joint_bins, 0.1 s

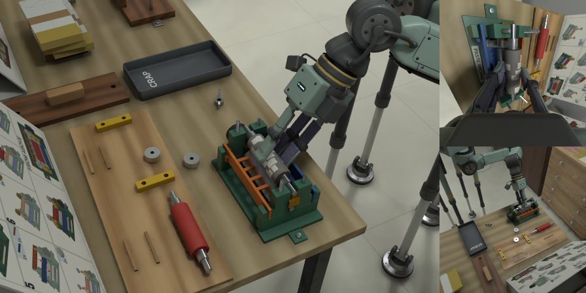R joints -73 88 67 131 97 80 55, 693 3 870, 53 -22 -82, 75 -32 57, 29. Torso joints 530. Camera 1224 328 1514, -54 -44 -72, -65 76 2

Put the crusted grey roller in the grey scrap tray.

129 131 124 126 124 130 128 44 128
